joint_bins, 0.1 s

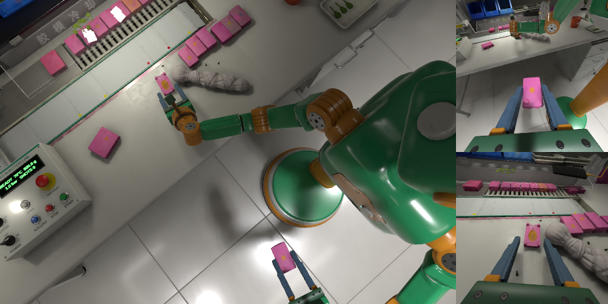R joints 13 25 22 69 142 76 79, 280 -569 34, -14 -83 -54, -99 17 0, 50. L joints 39 28 -23 95 95 -98 120, 337 27 170, -20 -79 -58, -97 25 -1, 39. Torso joints 764. Camera 354 -160 1004, -10 -14 -99, -77 64 -1

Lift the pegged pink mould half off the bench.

130 129 128 119 127 122 132 159 128 128 128 128 128 128 128 94 128
